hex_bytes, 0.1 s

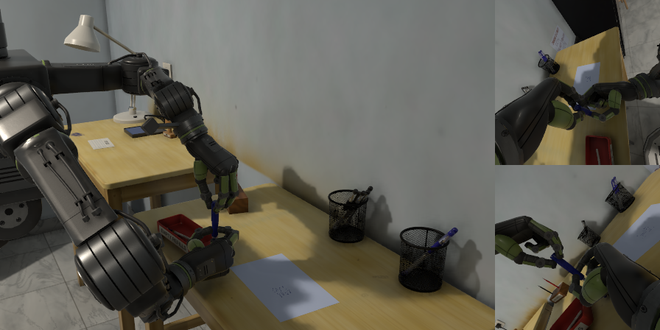R -73 482 985, 2 -11 99, 100 -6 -3, 1, tips 20 35 106, 19 56 108, 7 45 63, -10 43 56, -22 41 51. L -74 424 976, -3 100 0, -87 -3 49, 5, tips 15 -38 123, 24 -58 125, 6 -57 125, -10 -41 58, -21 -41 53. Base. Camera 564, -1 33 94, 100 2 0

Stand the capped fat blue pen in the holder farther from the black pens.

8007FE7F8800800800FFF80079983A7E687384D800800800800800800800800800800800800800800800FFF8008008008008008008008008008008008007FC8017EF800800800
